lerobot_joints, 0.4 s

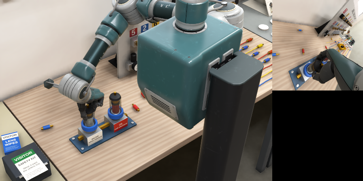R joints 82 -1 -122 94 -111 96 -13, 422 39 134, 0 -1 -100, 42 -91 1, 36, tips 14 20 124, 23 70 125, 5 71 124, -11 43 56, -22 42 51. Torso joints 855. Base. Camera -480 708 1136, 55 -55 -63, -71 -71 1
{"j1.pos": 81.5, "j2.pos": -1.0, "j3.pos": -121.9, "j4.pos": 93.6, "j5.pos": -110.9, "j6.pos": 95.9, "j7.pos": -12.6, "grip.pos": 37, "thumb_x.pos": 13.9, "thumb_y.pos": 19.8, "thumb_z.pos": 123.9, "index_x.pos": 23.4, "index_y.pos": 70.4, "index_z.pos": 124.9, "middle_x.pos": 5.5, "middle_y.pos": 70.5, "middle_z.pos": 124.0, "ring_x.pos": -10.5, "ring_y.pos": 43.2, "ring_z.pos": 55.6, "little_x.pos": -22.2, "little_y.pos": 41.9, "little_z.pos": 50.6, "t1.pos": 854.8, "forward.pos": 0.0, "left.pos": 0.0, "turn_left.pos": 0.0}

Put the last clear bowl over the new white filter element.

{"j1.pos": 81.9, "j2.pos": -0.7, "j3.pos": -121.6, "j4.pos": 94.4, "j5.pos": -110.4, "j6.pos": 95.9, "j7.pos": -12.5, "grip.pos": 22, "thumb_x.pos": 17.9, "thumb_y.pos": 53.8, "thumb_z.pos": 112.8, "index_x.pos": 21.4, "index_y.pos": 54.0, "index_z.pos": 120.5, "middle_x.pos": 5.2, "middle_y.pos": 55.0, "middle_z.pos": 119.5, "ring_x.pos": -10.2, "ring_y.pos": 42.9, "ring_z.pos": 55.7, "little_x.pos": -21.6, "little_y.pos": 41.6, "little_z.pos": 50.9, "t1.pos": 853.6, "forward.pos": 0.1, "left.pos": 0.0, "turn_left.pos": 0.0}
